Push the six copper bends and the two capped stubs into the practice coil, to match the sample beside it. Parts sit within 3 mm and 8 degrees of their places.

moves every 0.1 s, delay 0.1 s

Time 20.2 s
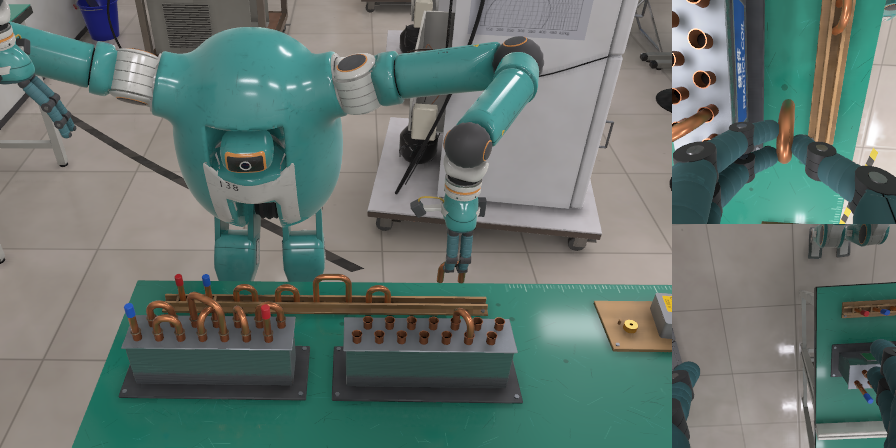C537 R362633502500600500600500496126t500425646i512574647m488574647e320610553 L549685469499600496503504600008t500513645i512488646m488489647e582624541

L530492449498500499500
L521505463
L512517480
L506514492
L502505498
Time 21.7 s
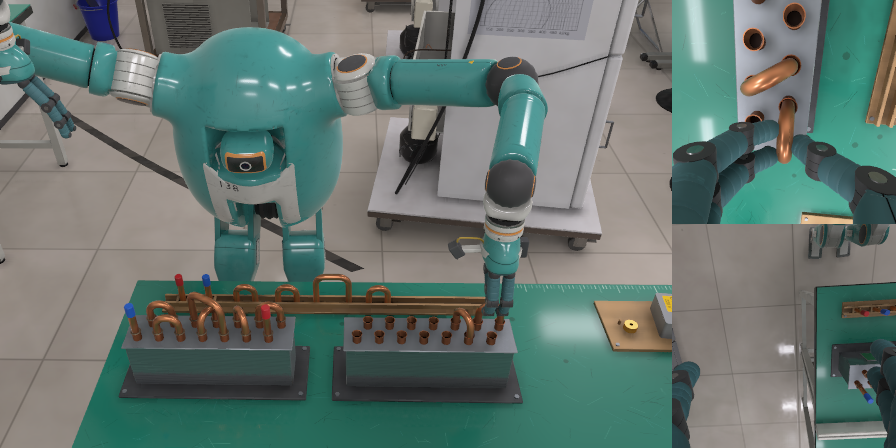C537 R362633502500600500600500496126t500425646i512574647m488574647e320610553 L561692449500600493502507600008t500513645i512488646m488489647e577628527

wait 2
Lt500493498i500506498m500506498
Lt500498499i500502499m500502499
Lt500501500i500499500m500499500
Lt500502500i500498500m500498500
Lt500503500i500497500m500497500
Lt500504500i500496500m500496500
Lt500504500i500495500m500495500
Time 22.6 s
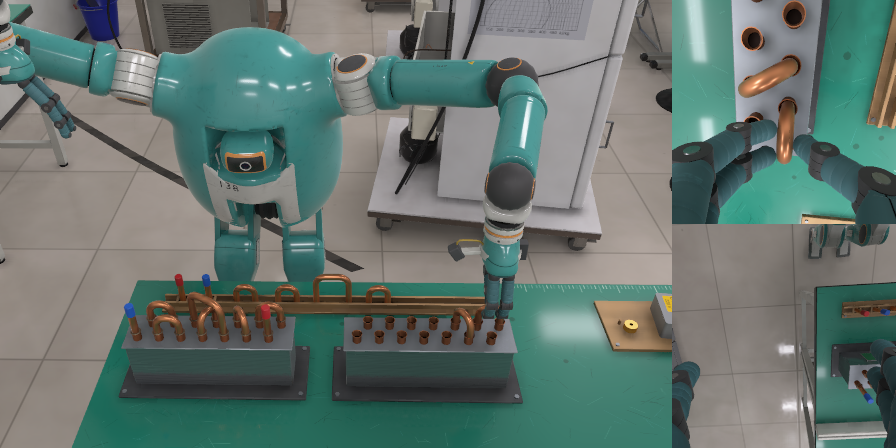C537 R362633502500600500600500496126t500425646i512574647m488574647e320610553 L561692450500600493502507600014t500517645i512485646m488485647e577628527

hold
hold
hold
L499498500m500499500
L499485500
L497471502
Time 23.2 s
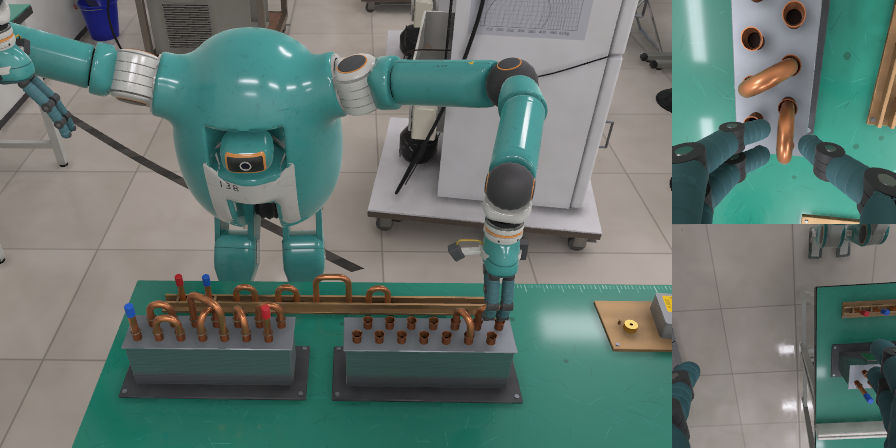C537 R362633502500600500600500496126t500425646i512574647m488574647e320610553 L561692450500600493502507600021t500520645i512482646m488482647e577628527

L491468509
L482475517501500500500
L472491526
L463508533502500500500
L458522538
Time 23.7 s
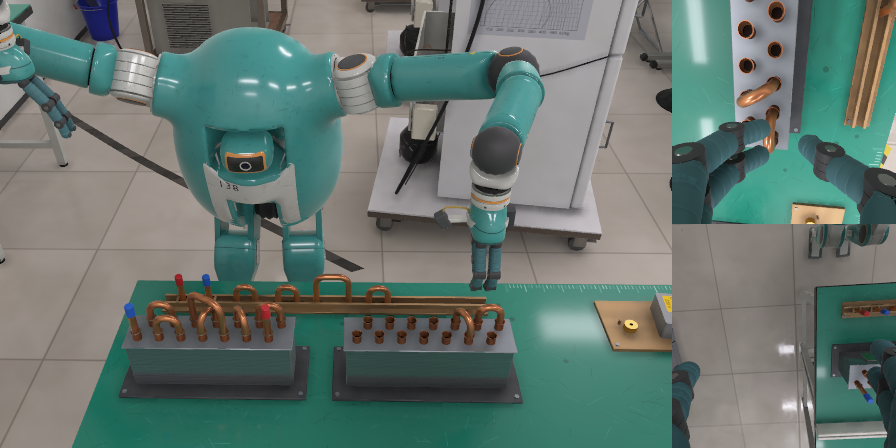C537 R362633502500600500600500496126t500425646i512574647m488574647e320610553 L551681458500600494502506600021t500520645i512482646m488481647e579624533

L457531539503500500500e503500507
L457536539503501501500e501501502
L457538538503501501500
L459539537
L461539536502500501500
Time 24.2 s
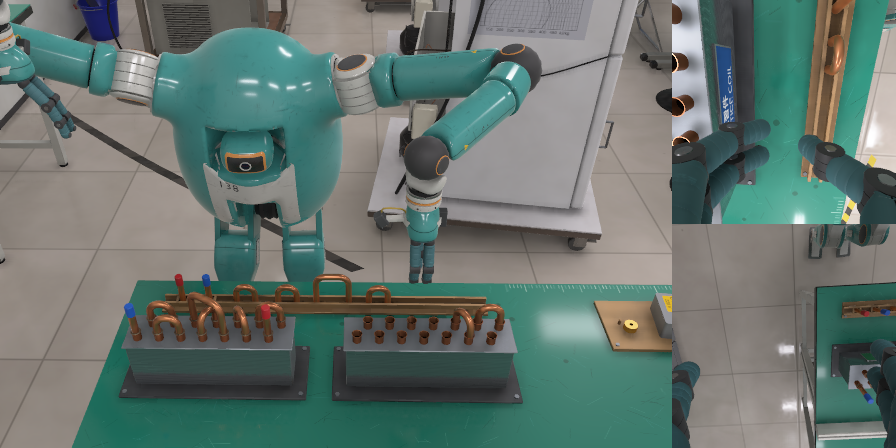C537 R362633502500600500600500496126t500425646i512574647m488574647e320610553 L531696477500600498503502600021t500520645i512482646m488481647e580625534

L469534529
L478526520
L489515510
hold
hold
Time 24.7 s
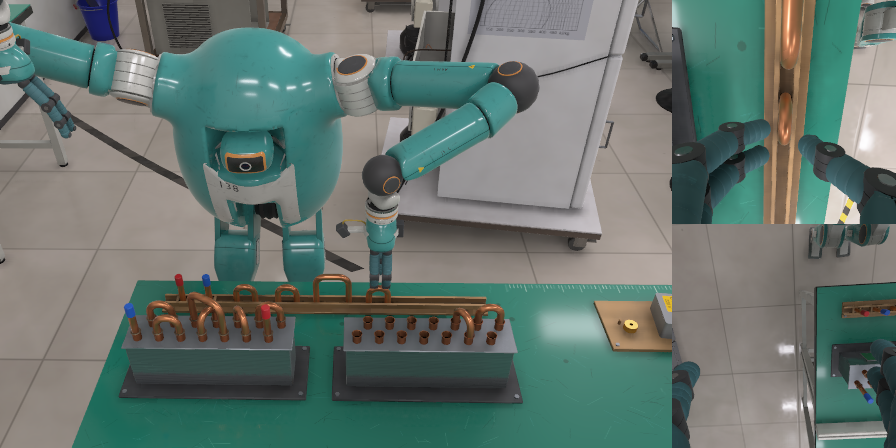C537 R362633502500600500600500496126t500425646i512574647m488574647e320610553 L516712490500600500503500600021t500520645i512482646m488481647e578630527

hold
hold
L500509499
L500517499501500499500
L500518500
L499512500
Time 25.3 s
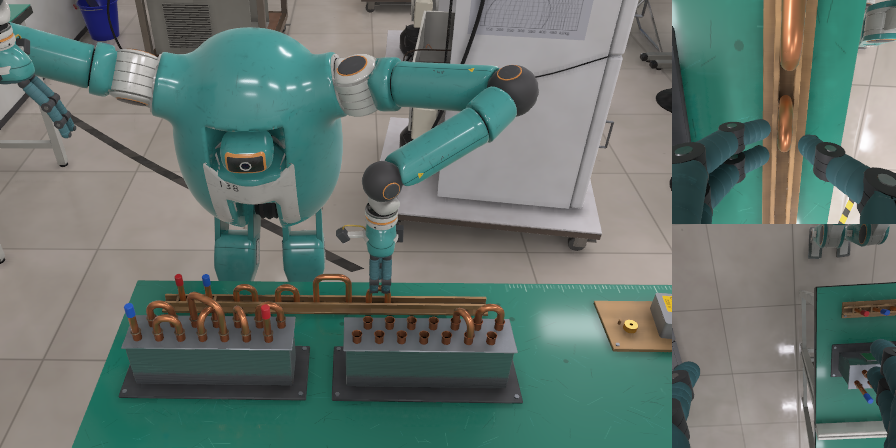C537 R362633502500600500600500496126t500425646i512574647m488574647e320610553 L516717490500600501503499600021t500520645i512482646m488481647e577632525

L500506500
hold
hold
Lt500496500i500504500m500505500
Li500505500
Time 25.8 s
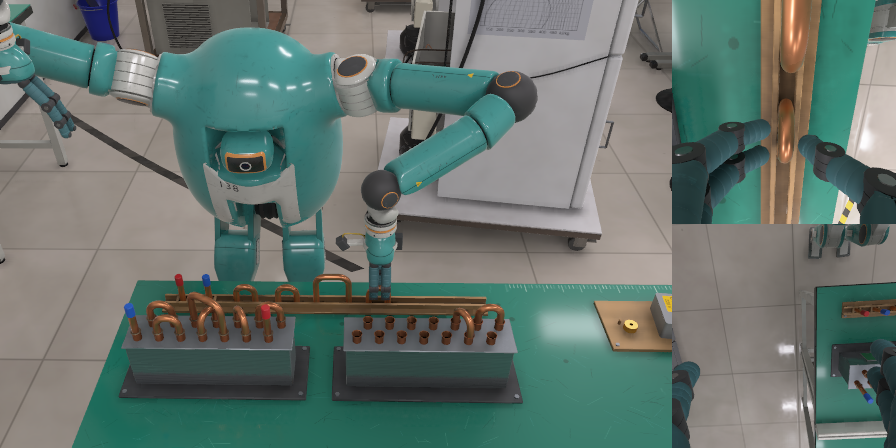C537 R362633502500600500600500496126t500425646i512574647m488574647e320610553 L516719490500600501503499600021t500520645i512482646m488481647e577633525

Lt500496500m500506500
Lt500496500i500505500m500506500
Lt500496500i500505500m500506500
Lt500498500i500505500m500506500
Li500501499m500502499
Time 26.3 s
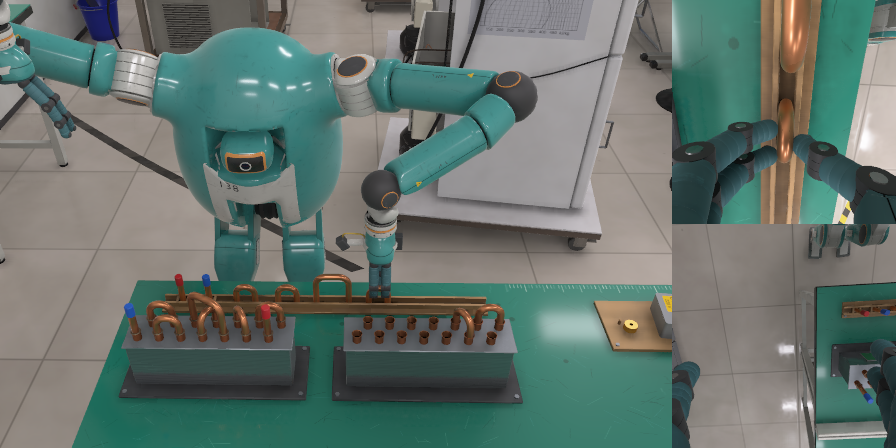C537 R362633502500600500600500496126t500425646i512574647m488574647e320610553 L516719490500600501503499600010t500515646i512488647m488489648e577633525

Lt500494497i500503498m500504497
Lt500489495i500506497m500507496
Lt500488495i500507497m500508496
Lt500490496i500508497
Lm500509497
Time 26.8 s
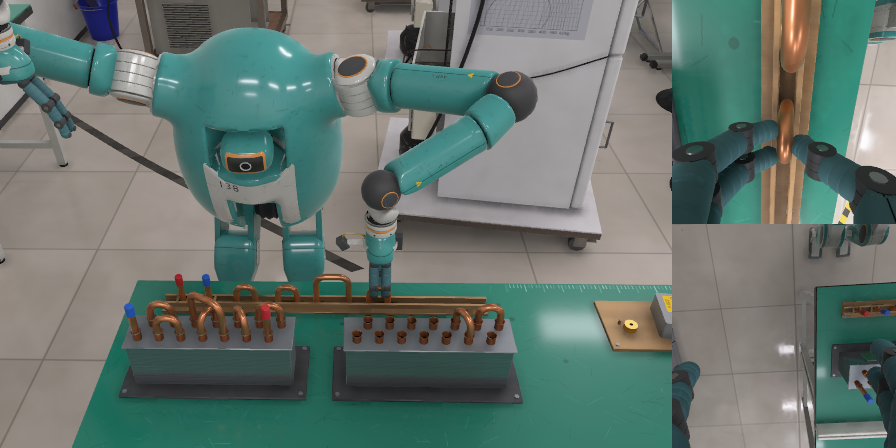C537 R362633502500600500600500496126t500425646i512574647m488574647e320610553 L516719490501600501503499600008t500513645i512488646m488489646e577633525

hold
hold
L500485500
L500468499500499500500e503484509
L502452494499492500500e502479513
L505444488499483500500e501479513
